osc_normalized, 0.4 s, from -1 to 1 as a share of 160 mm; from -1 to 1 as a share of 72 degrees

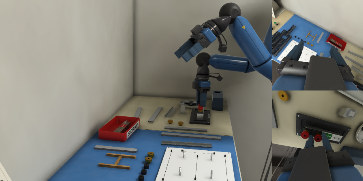R 463 -59 80, 1 0 -100, 52 -85 0, 31. L 480 409 371, 68 33 -66, 44 -90 0, 94. Base. Camera 266 1574 497, 31 -93 -21, -95 -32 0

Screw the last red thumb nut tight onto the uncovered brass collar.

[-0.002, -0.002, -0.005, -0.007, -0.001, 0.645, 0.34, 0.000, 0.000, 0.000, 0.000, 0.000, 0.000, -0.99, 0.000, 0.000, 0.000]
